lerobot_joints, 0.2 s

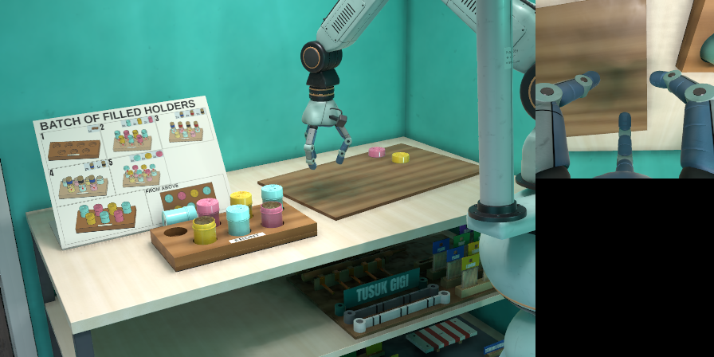R joints -20 39 92 -3 43 -39, 513 187 117, 2 1 -100, 50 87 2, 68, tips 0 -42 147, 36 21 147, -36 21 146. Torso joints 302. Base. Camera -816 958 602, 86 -40 -33, -44 -90 -5
{"j1.pos": -19.5, "j2.pos": 38.7, "j3.pos": 91.8, "j4.pos": -2.6, "j5.pos": 42.6, "j6.pos": -38.9, "grip.pos": 48, "thumb_x.pos": 0.0, "thumb_y.pos": -41.7, "thumb_z.pos": 147.0, "index_x.pos": 36.2, "index_y.pos": 21.3, "index_z.pos": 146.8, "middle_x.pos": -36.1, "middle_y.pos": 21.1, "middle_z.pos": 146.3, "t1.pos": 302.1, "forward.pos": 0.0, "left.pos": 0.0, "turn_left.pos": 0.0}

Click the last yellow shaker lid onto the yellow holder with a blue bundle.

{"j1.pos": -14.1, "j2.pos": 39.3, "j3.pos": 90.2, "j4.pos": -2.3, "j5.pos": 43.6, "j6.pos": -44.0, "grip.pos": 48, "thumb_x.pos": 0.0, "thumb_y.pos": -41.7, "thumb_z.pos": 147.0, "index_x.pos": 36.1, "index_y.pos": 21.3, "index_z.pos": 146.9, "middle_x.pos": -36.4, "middle_y.pos": 21.3, "middle_z.pos": 146.4, "t1.pos": 302.1, "forward.pos": -0.2, "left.pos": 0.0, "turn_left.pos": 0.0}
